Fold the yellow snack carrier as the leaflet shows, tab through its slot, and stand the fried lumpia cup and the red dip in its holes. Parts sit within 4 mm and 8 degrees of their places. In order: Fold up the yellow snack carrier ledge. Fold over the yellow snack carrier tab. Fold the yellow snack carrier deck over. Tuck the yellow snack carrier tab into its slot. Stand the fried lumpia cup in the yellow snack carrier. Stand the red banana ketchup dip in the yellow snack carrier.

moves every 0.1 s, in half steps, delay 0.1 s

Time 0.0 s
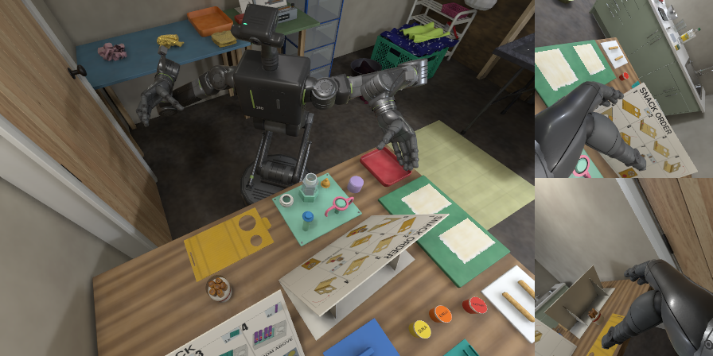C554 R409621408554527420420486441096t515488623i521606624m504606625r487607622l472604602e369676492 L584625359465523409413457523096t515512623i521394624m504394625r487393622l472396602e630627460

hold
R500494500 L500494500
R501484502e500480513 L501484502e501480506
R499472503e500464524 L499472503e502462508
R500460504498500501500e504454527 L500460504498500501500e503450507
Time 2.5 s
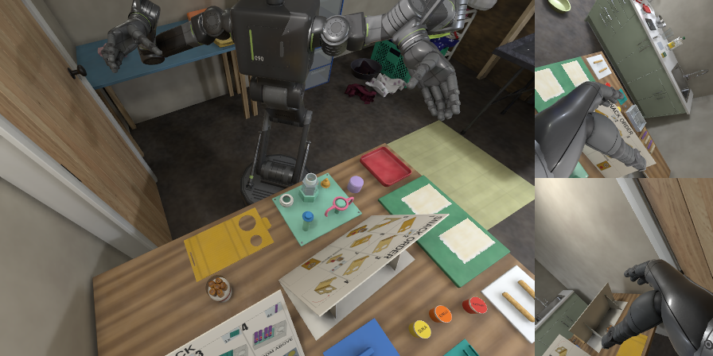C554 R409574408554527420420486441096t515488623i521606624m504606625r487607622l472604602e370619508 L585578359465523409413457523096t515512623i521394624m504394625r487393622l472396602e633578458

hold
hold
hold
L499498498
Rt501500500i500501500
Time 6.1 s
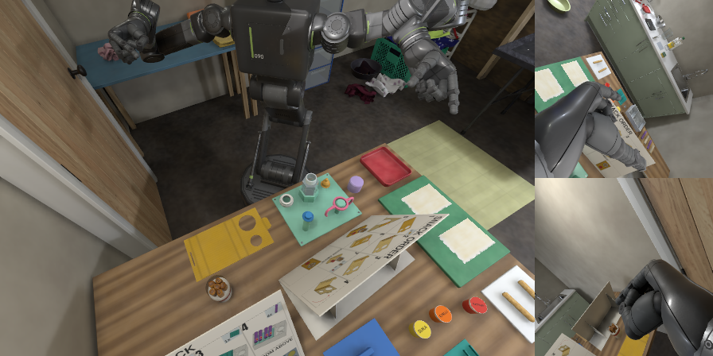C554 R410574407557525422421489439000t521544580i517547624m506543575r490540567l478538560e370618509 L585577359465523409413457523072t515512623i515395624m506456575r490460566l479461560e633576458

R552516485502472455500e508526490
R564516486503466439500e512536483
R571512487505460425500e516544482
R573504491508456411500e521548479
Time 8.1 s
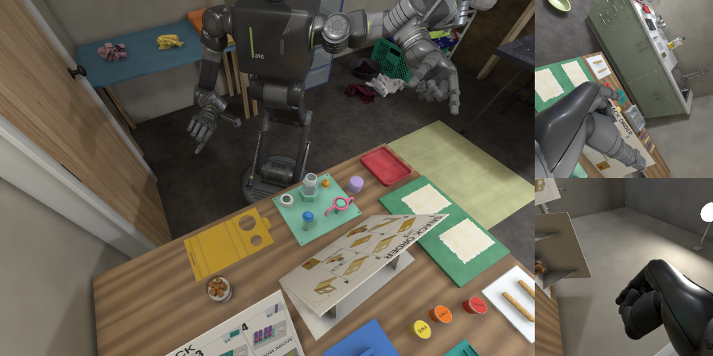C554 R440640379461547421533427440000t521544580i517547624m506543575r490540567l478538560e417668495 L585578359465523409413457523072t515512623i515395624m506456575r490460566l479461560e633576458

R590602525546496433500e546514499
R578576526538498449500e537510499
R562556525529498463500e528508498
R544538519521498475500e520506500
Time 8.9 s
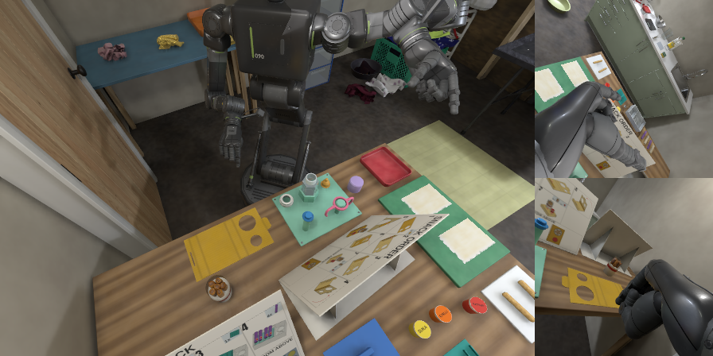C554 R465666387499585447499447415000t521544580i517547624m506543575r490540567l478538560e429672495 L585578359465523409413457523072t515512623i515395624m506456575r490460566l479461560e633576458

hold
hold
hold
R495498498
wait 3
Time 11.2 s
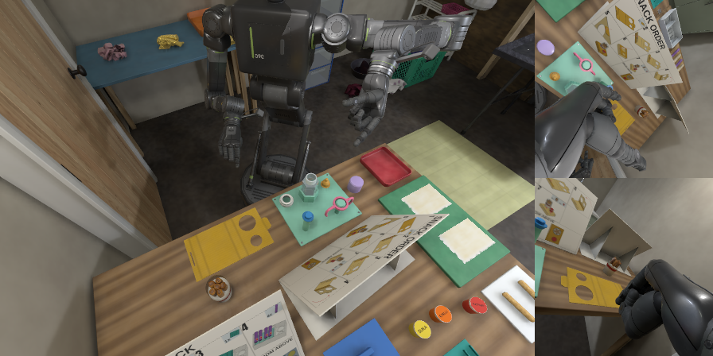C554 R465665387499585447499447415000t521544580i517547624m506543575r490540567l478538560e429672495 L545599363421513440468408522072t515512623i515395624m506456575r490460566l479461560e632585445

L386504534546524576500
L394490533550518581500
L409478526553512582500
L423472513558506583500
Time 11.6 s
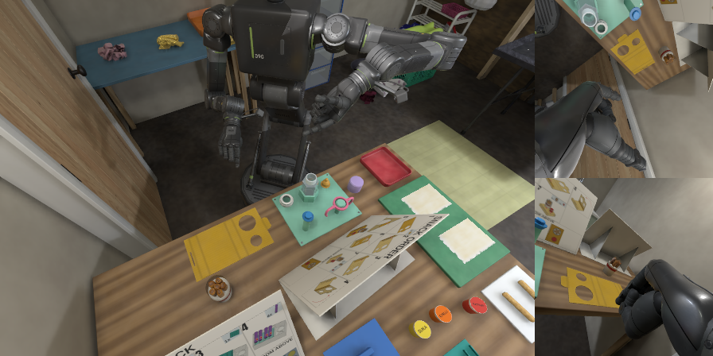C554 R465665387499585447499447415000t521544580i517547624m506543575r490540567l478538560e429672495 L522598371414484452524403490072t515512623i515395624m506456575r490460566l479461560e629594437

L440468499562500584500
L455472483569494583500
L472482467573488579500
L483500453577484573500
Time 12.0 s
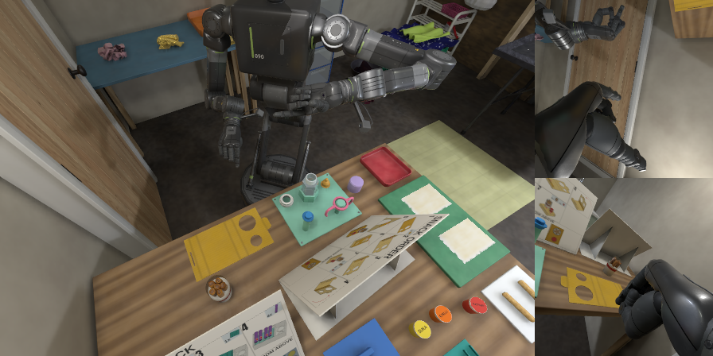C554 R465665387499585447499447415000t521544580i517547624m506543575r490540567l478538560e429672495 L511592369432463436572448454072t515512623i515395624m506456575r490460566l479461560e625605431

L492522444582480568500
L496546443585478560500
L498568444588478552500
L496588453587480546500e469560499
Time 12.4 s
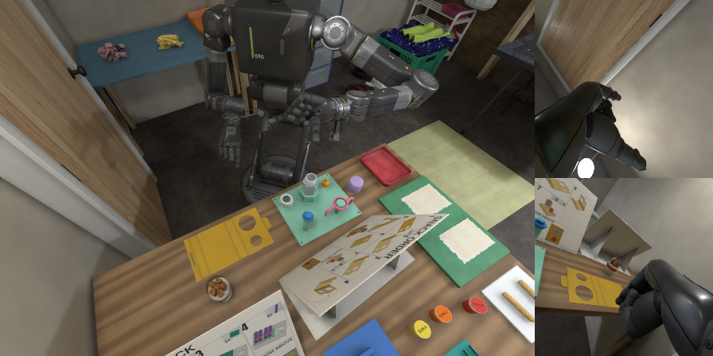C554 R465665387499585447499447415000t521544580i517547624m506543575r490540567l478538560e429672495 L511599356458485411588516456072t515512623i515395624m506456575r490460566l479461560e619621428

L493606466588480539500e468568506
L487618482587482531500e467562509
L482620499583486524500e469554510
L478618514580490521500e472550511
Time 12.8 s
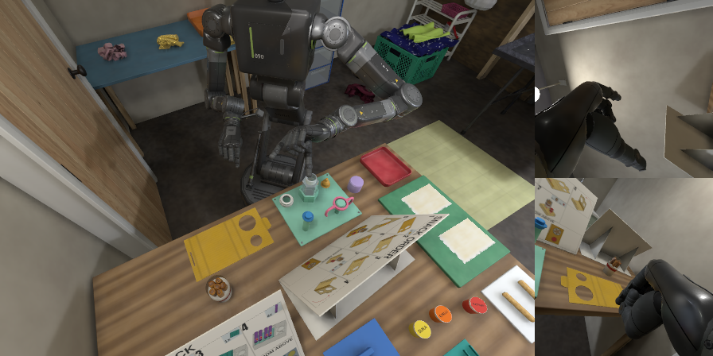C554 R465665387499585447499447415000t521544580i517547624m506543575r490540567l478538560e429672495 L511621349468528410583555488072t515512623i515395624m506456575r490460566l479461560e612633428

L476612529574492517500e473544512
L474602538568494513500e475538513
L472590546561498509500e477534513
L473578547556500507500e479530512
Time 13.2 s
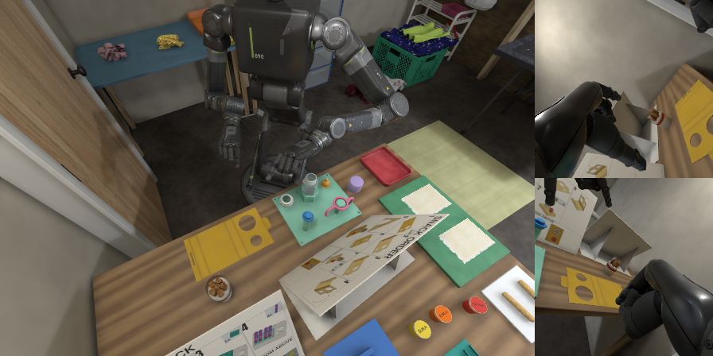C554 R465665387499585447499447415000t521544580i517547624m506543575r490540567l478538560e429672495 L505649357466571439574560529072t515512623i515395624m506456575r490460566l479461560e606643431

L476564548548502504500e481524511
L478548543539502504500e484518509
L482536537530502504500e488516508
L486526528523502503500e492512506
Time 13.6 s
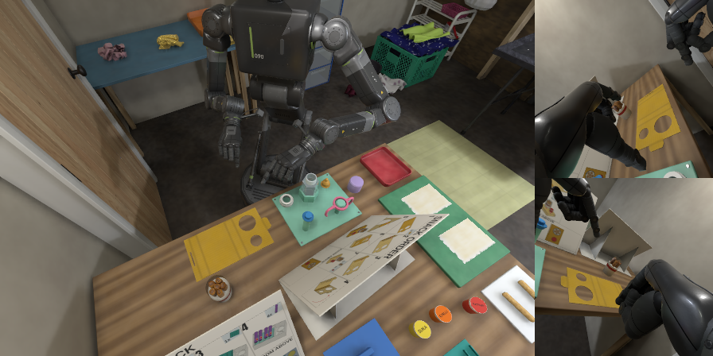C554 R465665387499585447499447415000t521544580i517547624m506543575r490540567l478538560e429672495 L500663368462586466572551547072t515512623i515395624m506456575r490460566l479461560e602648433

L490514518513502500500
hold
L498500501
hold
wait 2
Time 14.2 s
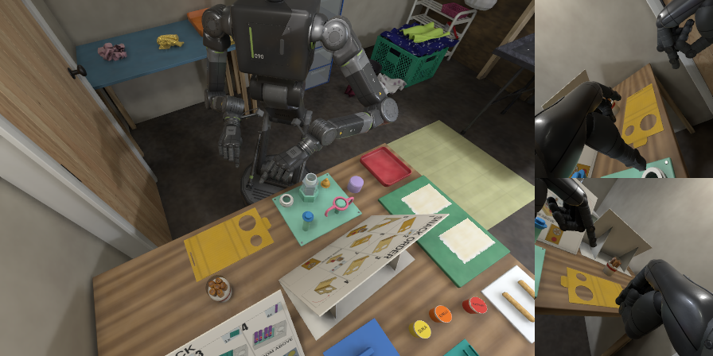C554 R465665387499585447499447415000t521544580i517547624m506543575r490540567l478538560e429672495 L499666371461588473573547550072t515512623i515395624m506456575r490460566l479461560e601650434

hold
hold
L496496500
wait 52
B502498502
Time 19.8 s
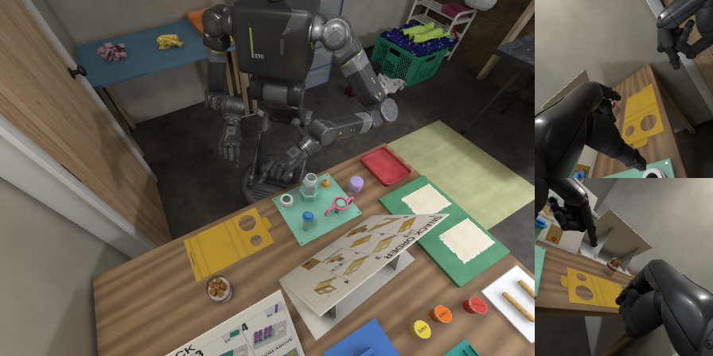C554 R465665387499585447499447415000t521544580i517547624m506543575r490540567l478538560e429672495 L499665371461588473573547550072t515512623i515395624m506456575r490460566l479461560e601650434

B507491508
B515482516
B522474524
B529466531
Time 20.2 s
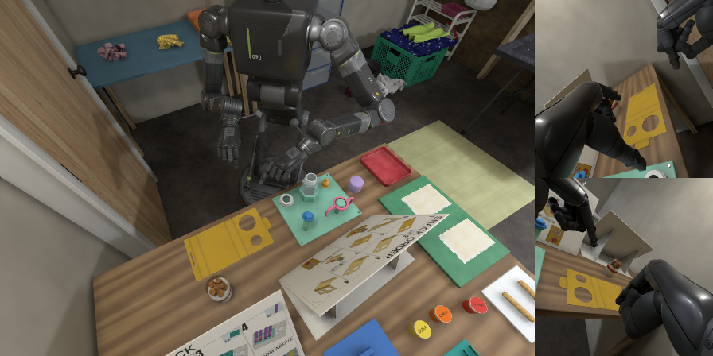C554 R463665384501585447502447415000t521544580i517547624m506543575r490540567l478538560e425672491 L498665369462588472571547552072t515512623i515395624m506456575r490460566l479461560e598650435

B535459536
B539454541
B542452544
B544451546
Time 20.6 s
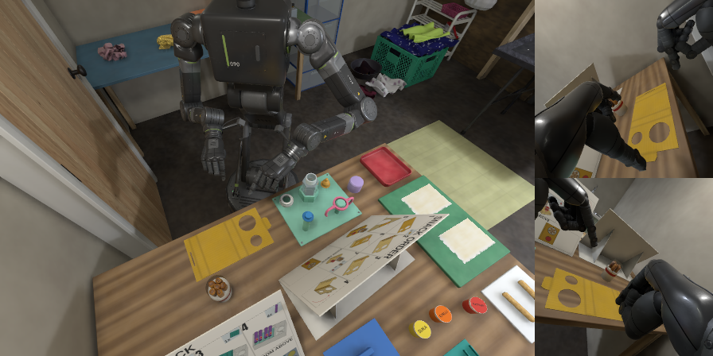C554 R452665370507585447512447416000t521544580i517547624m506543575r490540567l478538560e405672475 L488665359466588468565547560072t515512623i515395624m506456575r490460566l479461560e582651436

B544450547
B542452545
B540455542
B537458538
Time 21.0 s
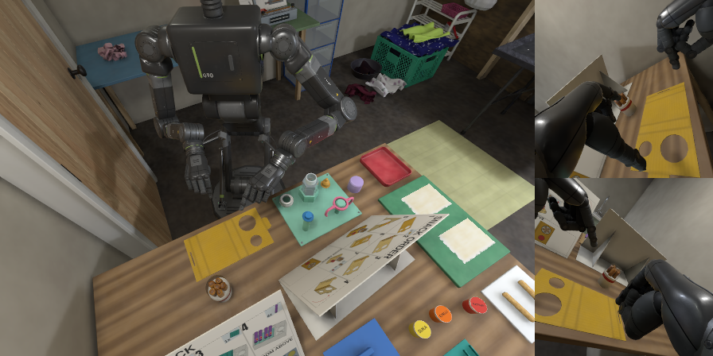C554 R443665353514585449523447418000t521544580i517547624m506543575r490540567l478538560e382672450 L481665347471588464556547569072t515512623i515395624m506456575r490460566l479461560e564650436

B530464532
B524471526
B517479519
B510488511
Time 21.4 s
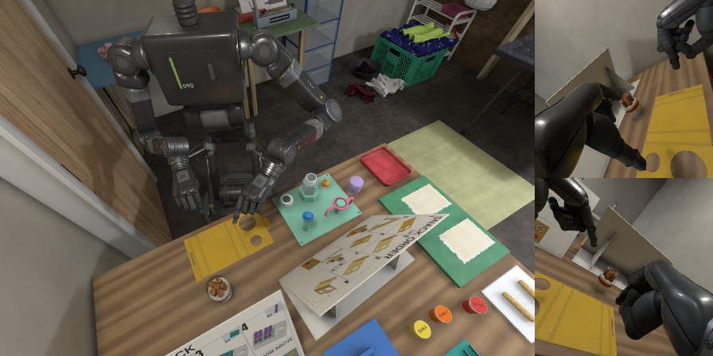C554 R438666340519585450530447421000t521544580i517547624m506543575r490540567l478538560e368672430 L476666338474588461549547573072t515512623i515395624m506456575r490460566l479461560e550650434

hold
hold
hold
hold
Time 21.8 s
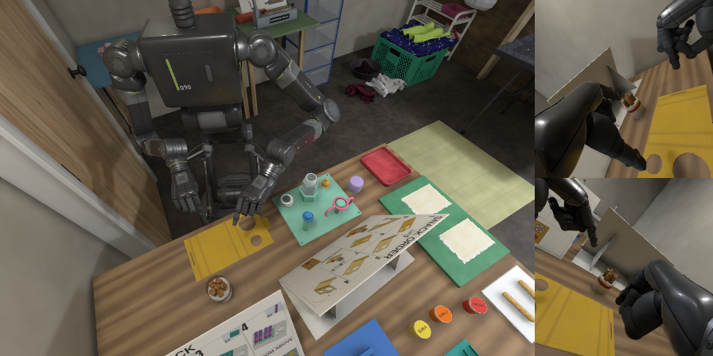C554 R439665339519585450531447421000t521544580i517547624m506543575r490540567l478538560e365672426 L476665337474588461548547574072t515512623i515395624m506456575r490460566l479461560e547650434

hold
hold
hold
hold
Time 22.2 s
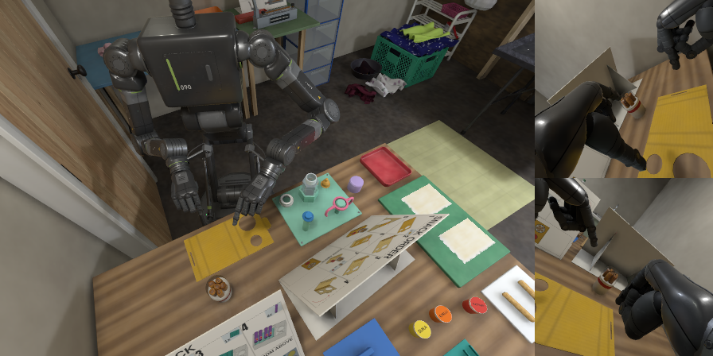C554 R438666339519585450531447421000t521544580i517547624m506543575r490540567l478538560e365672426 L476665337474588461548547574072t515512623i515395624m506456575r490460566l479461560e547650434

hold
hold
hold
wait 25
R506528496498492500500 L471508487506506494500t500495502i500511502
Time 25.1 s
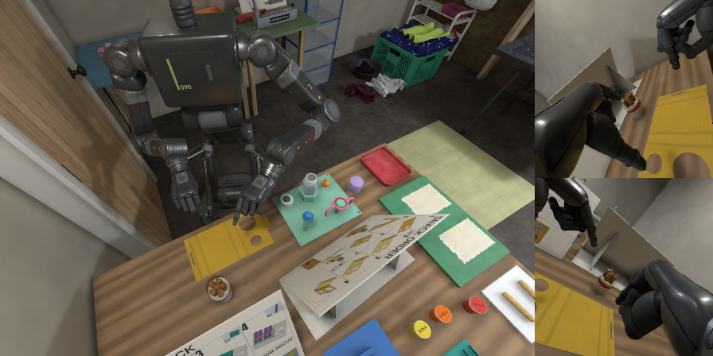C554 R438665339519585450531447421000t521544580i517547624m506543575r490540567l478538560e365672426 L476665337474588461548547574072t515512623i515395624m506456575r490460566l479461560e547650434

R512558493496484502500 L445518472513514487500t500490501i500516500
R512584489494478502500 L422528459517518481500t500489501i500515496
R511596487492476502500 L412534456519520479500t500489500i500512489
R510602492492476502500 L410538456521522477500t500490495i501512484
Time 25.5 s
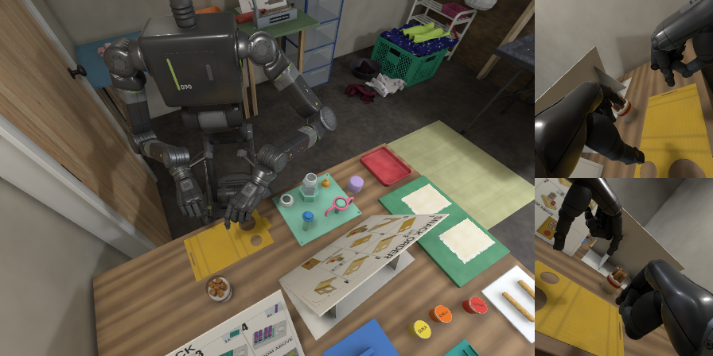C554 R441673338522584450538446425000t521544580i517547624m506543575r490540567l478538560e361672427 L469668334478592468556539573057t515504624i515409625m506456575r490460566l479461560e541652421

R508596496492478502500 L412538456521522477500t500489488i501510488
R506578500 L410542458521522477500t500489483i501508494
R502552500 L412546460521522479500t500490487i500502499
R500530502 L416550462521522479500t500496498i501503499m500500499
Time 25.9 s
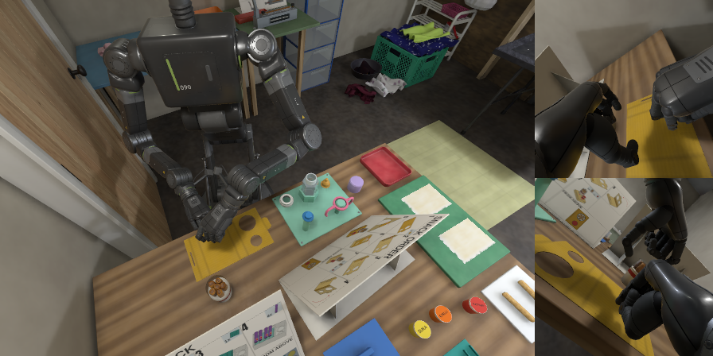C554 R443696336528582450550443435000t521544580i517547624m506543575r490540567l478538560e358671428 L448679324492599487573515566031t516488613i516425608m506456575r490460566l479461560e524650400

R498518500 L420556462519522479500t500491500i502511496m500500497r500500498l500499498
R500514502 L426566465519520479500t500498498i500501500m500501500r500500499l500499500
R500514502 L437572471515516483500t500501497m500500501
R500512502 L461562482508510490500t501502498r500500501l500500501
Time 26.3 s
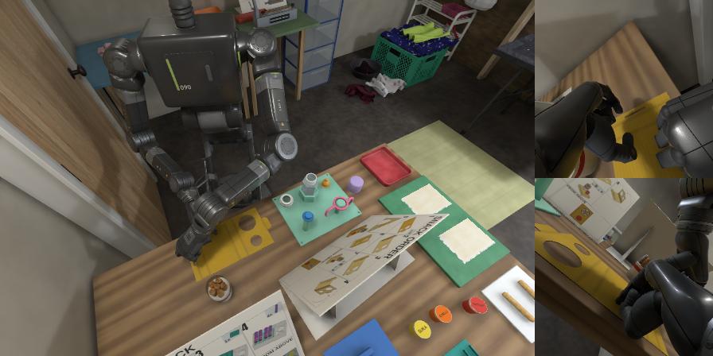C554 R443701336529581449550442435000t521544580i517547624m506543575r490540567l478538560e360672430 L432691316506600503584493554019t516479608i518433606m506456573r490460565l479461559e500643385

R500512502 L484546491t501498500
R500512500502500502500 L500526496
hold
L502500500
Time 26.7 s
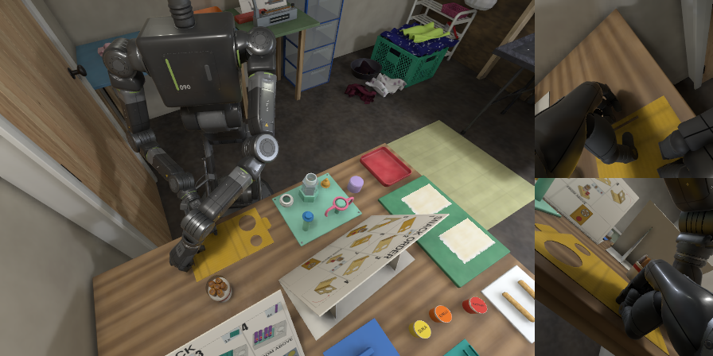C554 R443701336529581449550442436000t521544580i517548625m506543575r490540567l478538560e360672430 L426701314512599507586487550022t517479607i517428608m506456574r490460566l479461560e488641382

hold
hold
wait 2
L504500500
hold
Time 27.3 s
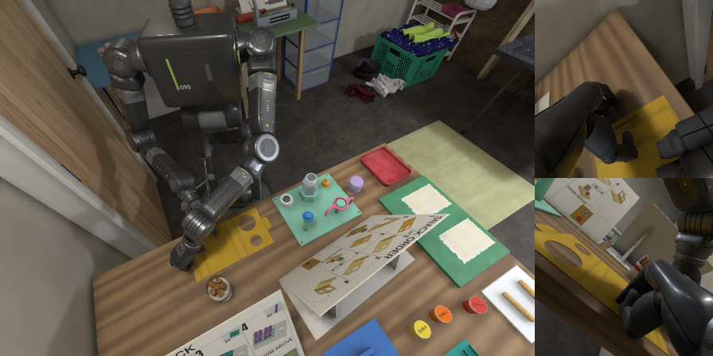C554 R443701336529581449550442436000t521544580i517548625m506543575r490540567l478538560e360672430 L426702314511599506586487550021t517478607i517428608m506456574r490460566l479461560e488641383

hold
hold
R498516498 L504508498
R496520496 L506514498
Ri500499500 L508516500
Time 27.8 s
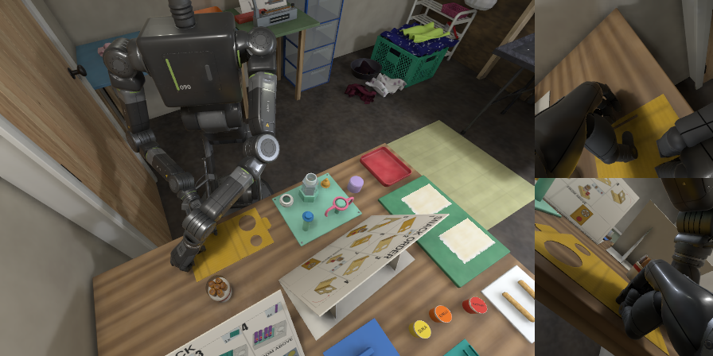C554 R443701336529581449550442436000t521544580i517548625m506543575r490540567l478538560e360672430 L427702314511599506586487550021t517478607i517428608m506456574r490460566l479461560e489641383

L508510500
L518508505
L526506509
L522502507
